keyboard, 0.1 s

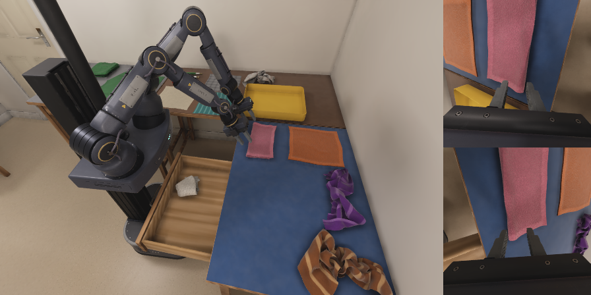R 84 720 729, 51 85 -12, 83 -52 -19, 36. L 123 719 893, 51 86 -11, -83 52 19, 33. Base. Camera 1589, -3 72 69, 100 5 0

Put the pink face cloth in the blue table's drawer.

-
